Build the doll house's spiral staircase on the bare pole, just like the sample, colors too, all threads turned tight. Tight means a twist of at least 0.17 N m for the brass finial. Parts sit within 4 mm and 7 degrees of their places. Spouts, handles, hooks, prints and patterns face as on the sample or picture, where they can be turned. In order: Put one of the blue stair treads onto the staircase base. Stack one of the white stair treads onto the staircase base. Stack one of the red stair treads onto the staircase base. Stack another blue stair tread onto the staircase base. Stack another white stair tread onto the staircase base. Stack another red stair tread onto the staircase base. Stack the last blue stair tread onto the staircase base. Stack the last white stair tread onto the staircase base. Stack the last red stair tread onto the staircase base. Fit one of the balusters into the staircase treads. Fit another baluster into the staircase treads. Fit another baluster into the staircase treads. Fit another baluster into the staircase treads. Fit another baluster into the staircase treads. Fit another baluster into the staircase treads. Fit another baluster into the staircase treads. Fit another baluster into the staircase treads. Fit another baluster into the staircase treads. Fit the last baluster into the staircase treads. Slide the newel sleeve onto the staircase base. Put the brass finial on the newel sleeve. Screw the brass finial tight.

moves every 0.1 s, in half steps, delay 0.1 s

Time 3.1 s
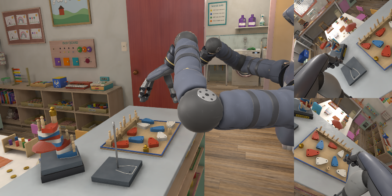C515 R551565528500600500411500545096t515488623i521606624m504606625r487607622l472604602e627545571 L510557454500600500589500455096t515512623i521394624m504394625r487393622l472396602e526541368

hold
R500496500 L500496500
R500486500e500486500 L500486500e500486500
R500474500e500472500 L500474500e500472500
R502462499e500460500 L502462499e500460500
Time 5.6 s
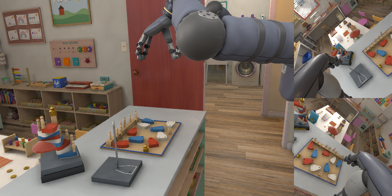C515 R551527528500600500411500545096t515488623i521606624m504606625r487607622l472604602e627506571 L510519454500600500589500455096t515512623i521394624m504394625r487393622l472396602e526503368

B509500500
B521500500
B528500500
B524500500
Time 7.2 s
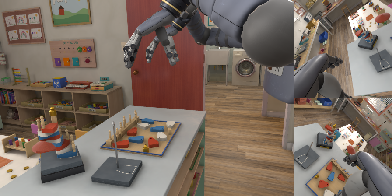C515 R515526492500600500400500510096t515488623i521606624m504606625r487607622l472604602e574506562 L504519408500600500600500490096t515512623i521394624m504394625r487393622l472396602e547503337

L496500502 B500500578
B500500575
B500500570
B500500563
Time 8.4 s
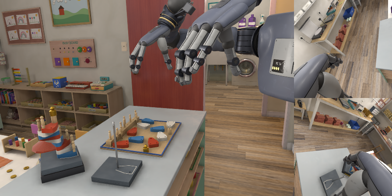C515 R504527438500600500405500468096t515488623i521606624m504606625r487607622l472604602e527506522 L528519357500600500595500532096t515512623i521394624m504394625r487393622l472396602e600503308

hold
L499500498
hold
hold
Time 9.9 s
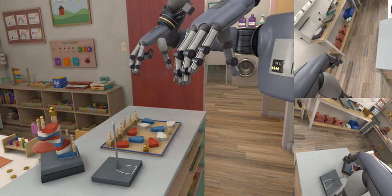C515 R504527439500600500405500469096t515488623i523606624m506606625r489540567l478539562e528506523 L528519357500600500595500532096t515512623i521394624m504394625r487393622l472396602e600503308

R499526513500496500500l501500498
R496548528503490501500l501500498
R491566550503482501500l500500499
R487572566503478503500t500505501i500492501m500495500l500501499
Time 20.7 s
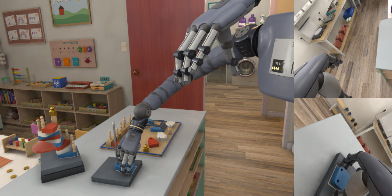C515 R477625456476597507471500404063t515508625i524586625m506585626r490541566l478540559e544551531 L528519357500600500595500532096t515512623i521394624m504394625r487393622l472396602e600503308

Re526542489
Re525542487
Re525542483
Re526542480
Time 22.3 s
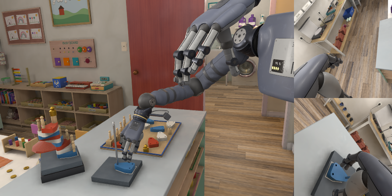C515 R481615464477597510459500409056t515512625i523583625m506582625r491540566l479539559e558566532 L528519357500600500595500532096t515512623i521394624m504394625r487393622l472396602e600503308

R540498579499536498500t500499500i501500500m500501500r499500500
R541502581502536499500i500501500m500501500l500500501
R542500580502536499500
R542500578500536500500
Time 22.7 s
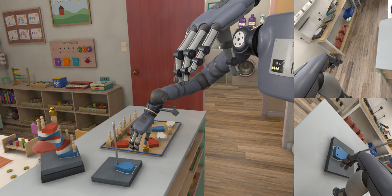C515 R489614481481597516437500422055t515512625i524582625m506582625r490540566l479539559e570562545 L528519357500600500595500532096t515512623i521394624m504394625r487393622l472396602e600503308

R542500580500538500500r501500500e563480541
R542500580500538500500e563480536
R541500581502536499500e561480531
R541500581502536499500e563484525
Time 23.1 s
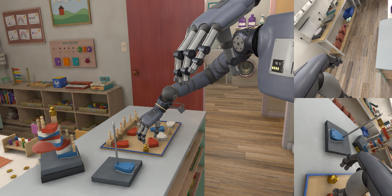C515 R499614498485597520418499443056t515511625i524583625m506583625r490540566l479539560e583557554 L528519357500600500595500532096t515512623i521394624m504394625r487393622l472396602e600503308

R541500581500536500500
R542502580500536500500
R541504581501536497500
R538510575501534497500
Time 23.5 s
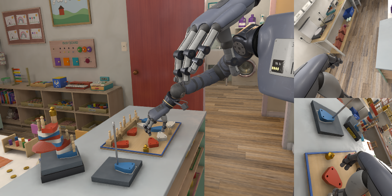C515 R508614516491597522406499466056t515511625i524583625m506583625r490540566l479539560e597554559 L528519357500600500595500532096t515512623i521394624m504394625r487393622l472396602e600503308

R534520564502530499500
R524524546502522499500
R514522529502512499500
R505514513500506500500
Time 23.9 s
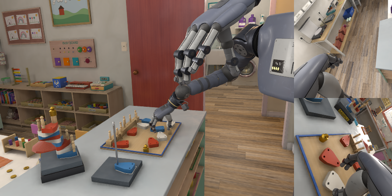C515 R514618528497597524401500485056t515511625i524583625m506583625r490540566l479539560e609556558 L528519357500600500595500532096t515512623i521394624m504394625r487393622l472396602e600503308

R502506504500502500500
hold
hold
R499512498
R499524498
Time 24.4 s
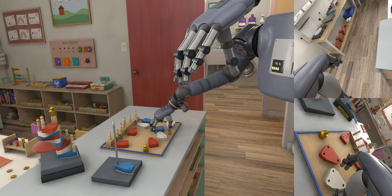C515 R515619529497597524401500486056t515511625i524583625m506583625r490540566l479539560e610557557 L528519357500600500595500532096t515512623i521394624m504394625r487393622l472396602e600503308

R499528498
R499526498
R500522500
R500520500t500504500i500496500m500496500
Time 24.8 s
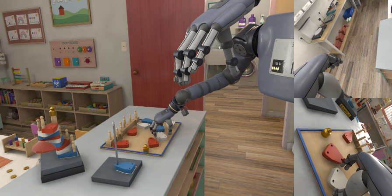C515 R514625529497597524401500487056t515511625i524583625m506583625r490540566l479539560e610559555 L528519357500600500595500532096t515512623i521394624m504394625r487393622l472396602e600503308

R500514500t500511500i500488500m500488500
R500510500t500512500i500488500m500488500
R500506500t500503500i500493500m500499500
Rt501517497i499495499m500494498r500500499l500501498
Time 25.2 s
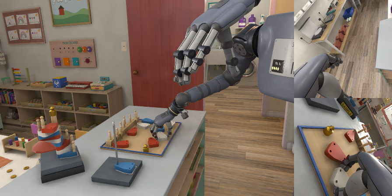C515 R514628529497597524401500486046t515515625i524576626m506576626r490540566l479539560e610561554 L528519357500600500595500532096t515512623i521394624m504394625r487393622l472396602e600503308

Rt503533491i498488497m500487495r500500497l501500497
R503504501t505545484i498481495m499480493l501500497
R503502501t505543484i498480495r500500497l501501497
R500492500t505544483i498477494m499476492r499500497l501500497
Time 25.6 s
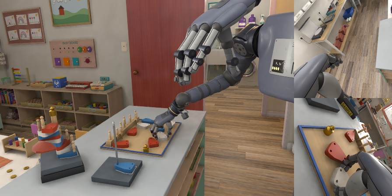C515 R514628529497597524401500486044t515518625i524576625m506577625r491540563l479539557e610561554 L528519357500600500595500532096t515512623i521394624m504394625r487393622l472396602e600503308

R498478494500498500500l500500498
R486452473500494500500i498476494r500500497l500500498
R475430452500488500500
R467420438500480500500t504542484m500479493r500501497l500501498
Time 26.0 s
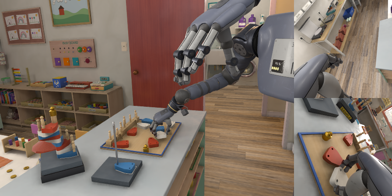C515 R512619523495597524402500482042t516519624i524577626m506575625r490540560l479540554e606558556 L528519357500600500595500532096t515512623i521394624m504394625r487393622l472396602e600503308

R465422432500476500500
R465422432500474500500t504541485r500501498l500501498
R466420436500470500500t503540485i497476494m500480493r500501498
R468416440500468500500e426448516
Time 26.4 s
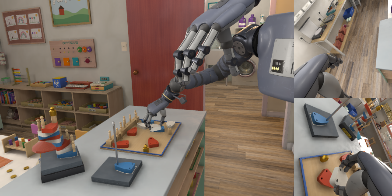C515 R505604511491597523406500466042t515519624i524577626m506575625r490541557l478541552e596554559 L527519357500600500595500532096t515512623i521394624m504394625r487393622l472396602e600503308

R470414443500468500500t503539486i497477494r499501499l500501499e428440515
R474412448499466498500r499501499e436438512
R476412454499464498500t504538486
R476418458498464501500r500501500
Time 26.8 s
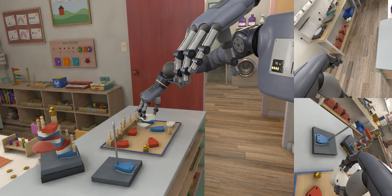C515 R498583498486597521419501441042t515519624i524577626m506575625r490542556l478542551e578539562 L528519357500600500595500532096t515512623i521394624m504394625r487393622l472396602e600502308

R477430462498464501500m500481493r500501500
R478448464498464501500
R478466464500462500500
R478484464499462498500
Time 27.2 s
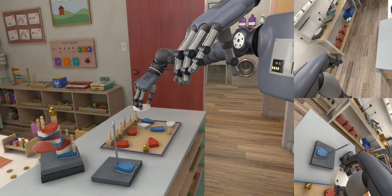C515 R494572491481597516436500423042t515519624i524577626m506575625r490543556l478542551e571534561 L528519357500600500595500532096t515512623i521394624m504394625r487393622l472396602e600502308

R479494466497462499500t505539486m499480493
R479500466498464501500
R481500465501464502500
R480500463501462502500
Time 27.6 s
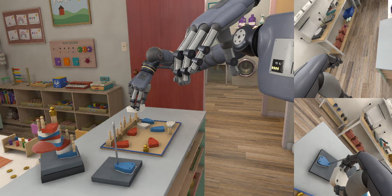C515 R489571483478597510459500409042t515519624i524577626m506575625r490543556l478542551e564540555 L528519357500600500595500532096t515512623i521394624m504394625r487393622l472396602e600502308

R478500464500462500500
R478500464500464500500
R477498462498464501500
R477500460498462501500
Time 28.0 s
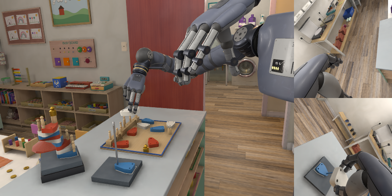C515 R484571473476597503489500401042t516519624i524577626m505575625r490543556l478542551e553547544 L528519357500600500595500532096t515512623i521394624m504394625r487393622l472396602e600502308

R477500460500464500500
R477498460500466500500
R477498462500470500500
R483500470501478502500
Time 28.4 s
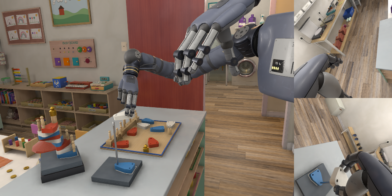C515 R479571466476597497512500401042t516519624i524577626m505575625r490543556l478542551e546549535 L528519357500600500595500532096t515512623i521394624m504394625r487393622l472396602e600502308

R490500482501486502500
R497500488t498541486m501482494
hold
Rt494541485m501484494
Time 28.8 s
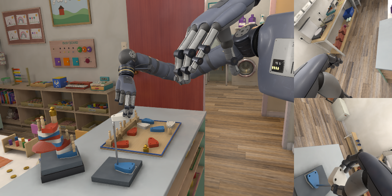C515 R477570463476597496521501402042t522518625i523577626m505573625r490543556l478542551e541549530 L528519357500600500595500532096t515512623i521394624m504394625r487393622l472396602e600502308

Rt493540485
hold
hold
hold
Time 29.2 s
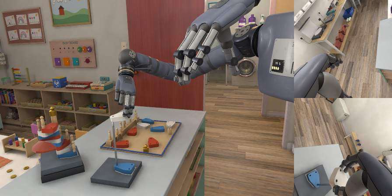C515 R477570462476597496521501402042t516518624i523576626m506574625r490543556l478542551e541549529 L528519357500600500595500532096t515512623i521394624m504394625r487393622l472396602e600502308

hold
hold
R500502496496498502500
R500502496492498506500
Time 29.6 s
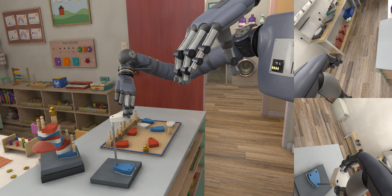C515 R477570462475597495521500402042t514518624i524576626m506574625r490543556l478542551e541549529 L528519357500600500595500532096t515512623i521394624m504394625r487393622l472396602e600502308

R501502493488498512500
R501502491483496516500
R500502494484496513500t506539487m499480493
R499502498491498508500
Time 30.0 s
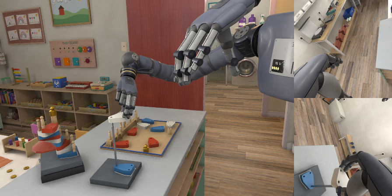C515 R477571460467593485524493403042t509519623i524576626m507576625r490543556l478542551e544551531 L528519357500600500595500532096t515512623i521394624m504394625r487393622l472396602e600503308

R500500500495500504500t509539487
hold
hold
R502500499
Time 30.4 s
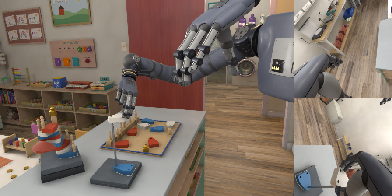C515 R476571460465592482524490403042t512519624i524576626m507575625r490543556l478542551e546553533 L528519357500600500595500532096t515512623i521394624m504394625r487393622l472396602e600502308

hold
R503506501498504501500
R504512500496508502500t507540486
R504516498496506500500
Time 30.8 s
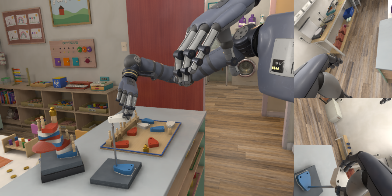C515 R477572460464592482522490403042t512519624i524576626m507575625r490543556l478542551e547553533 L528519357500600500595500532096t515512623i521394624m504394625r487393622l472396602e600502308

R502518499
R500520500
R502520499
R504520498t507541486i498477494
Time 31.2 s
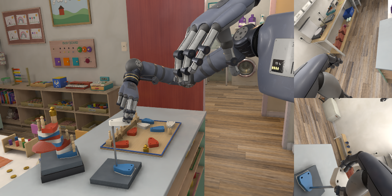C515 R477576460464591481520488403042t514518624i524576626m506575625r490543556l478542551e549555534 L527519357500600500595500532096t515512623i521394624m504394625r487393622l472396602e600502308

R504518498
R502512499
R503504501500500500500
hold
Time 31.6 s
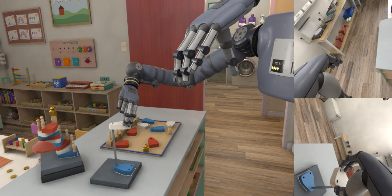C515 R477579460464591481520488403042t515518624i524576626m507575625r490543556l478542551e550556534 L527519357500600500595500532096t515512623i521394624m504394625r487393622l472396602e600502308

hold
R503510501
R503524501
R502548499
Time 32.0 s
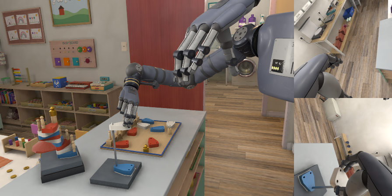C515 R477581460463591481520488403042t514518624i524576626m507575625r490543556l478542551e550557534 L527519357500600500595500532096t515512623i521394624m504394625r487393622l472396602e600502308

R502566499
R503578501
R503582501
R502584499t507540486
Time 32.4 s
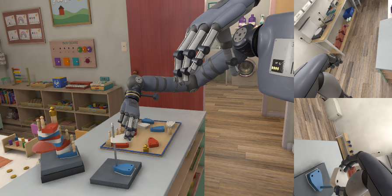C515 R477597460464591481520488403042t514518624i524576626m507575625r490543556l478542551e554562531 L527519357500600500595500532096t515512623i521394624m504394625r487393622l472396602e600502308

R502584499
R503580501
R503574501
R503558501
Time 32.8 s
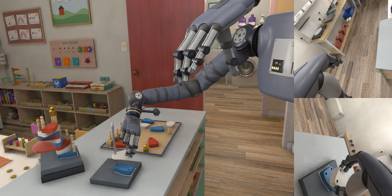C515 R477614460464591481520488403042t515518624i524576626m507575625r490543556l478542551e556568527 L527519357500600500595500532096t515512623i521394624m504394625r487393622l472396602e600502308

R503538501t505532491i498482496m499486496
R503520501t501511498i499494499m500495499
R503510501t500499500i500501500m500501500
Rt500498500i500502500m500502500
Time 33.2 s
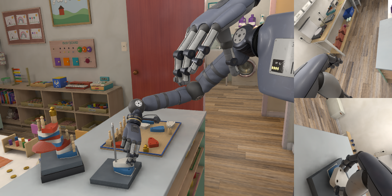C515 R477619460464591481520488403043t515517624i524577626m507575625r490543556l478542551e556569526 L527519357500600500595500532096t515512623i521394624m504394625r487393622l472396602e600502308

Rt501497500i500503500m500504500
Rt501496500i500504500m500505500
Rt501490499i500509499m500512500r500498503l500498504
Rt500492500i500506499r500497504l500499503
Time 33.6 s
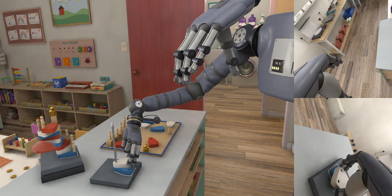C515 R477620460464591481520488403055t515512624i524583626m507581625r490543557l478541551e557569526 L528519357500600500595500532096t515512623i521394624m504394625r487393622l472396602e600502308

Rt500496500m500504500r500499505l501498506
Ri499499500r500499503l501500503
R507498506l500500503
R512496512r500500502l500500502
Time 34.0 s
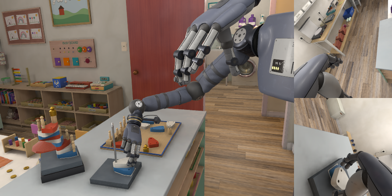C515 R477620460464591481520488403063t515507624i524586625m507586625r490541562l478540556e557569526 L528519357500600500595500532096t515512623i521394624m504394625r487393622l472396602e600502308

Rt500501500r500500502
R505498502r500500502
R503500497r500500502l501500501
R500498496r500500502
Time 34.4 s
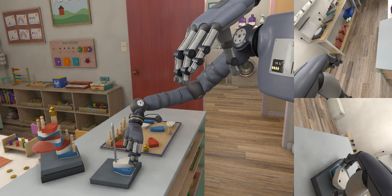C515 R479619461464591481520488403062t515508624i523585625m507586625r490540564l478540558e558569528 L528519357500600500595500532096t515512623i521394624m504394625r487393622l472396602e600502308

R499488498500504500500r500500502
R500478504501510497500l500499501
R500476511503520497500
R497480514502528495500
